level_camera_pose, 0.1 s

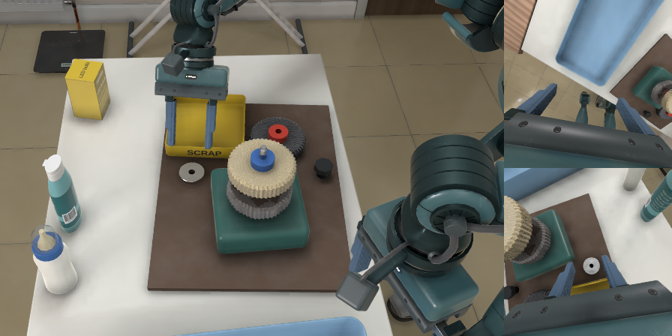R -69 704 650, -4 85 -52, -100 0 7, 50. L 169 551 277, 0 100 0, -42 0 91, 110. Base. Camera 804, 3 76 64, 100 -5 0
R483676413496585448400500507050 L542638319500600500458500591110 B500500500

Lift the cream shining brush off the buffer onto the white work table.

R483663412493585448401500513050
